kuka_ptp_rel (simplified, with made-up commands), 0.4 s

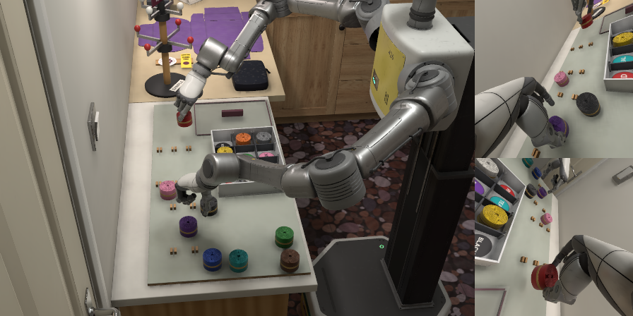R joints 61 63 -77 106 53 -36 2, 706 -240 129, 33 -20 -92, 47 88 -2, 30, tips 13 17 134, 17 78 135, 7 48 68, -11 46 60. L joints 69 58 -90 101 61 -31 31, 690 179 91, -1 0 -100, -74 68 0, 39, tips 12 -13 134, 16 -89 135, 7 -47 80, -11 -43 71. Torso joints 780. Base. Camera 699 1384 1217, -8 -78 -62, -99 10 0

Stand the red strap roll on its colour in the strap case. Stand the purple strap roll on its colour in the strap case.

R: PTP_REL {A1 7.19, A2 -3.35, A3 -4.12, A4 2.24, A5 25.96, A6 2.75, A7 -30.27}
R: GRIP(15.6)
R: SET_middle({middle_x 0.0, middle_y 1.3, middle_z 0.0})
R: SET_ring({ring_x -1.0, ring_y 1.4, ring_z -0.1})
L: PTP_REL {A1 0.70, A2 -1.18, A3 -1.57, A4 -4.95, A5 7.34, A6 3.16, A7 -8.42}
L: GRIP(39.4)
